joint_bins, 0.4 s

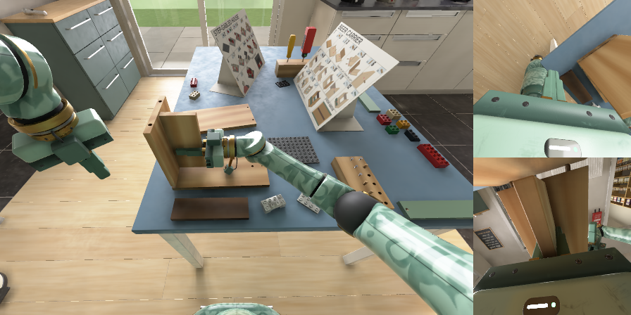R joints 59 7 -59 68 -62 51 -102, 535 157 109, -3 100 1, -100 -3 0, 15. L joints 122 67 -100 129 137 -112 137, 404 279 180, 1 0 -100, 63 -78 1, 0. Torso joints 232. Base. Head 0 50. Camera 190 0 481, 64 0 -77, 0 -100 0

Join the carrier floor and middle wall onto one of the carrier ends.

126 126 129 122 129 132 120 0 128 128 128 127 128 128 127 0 128 128 128 128 128 128
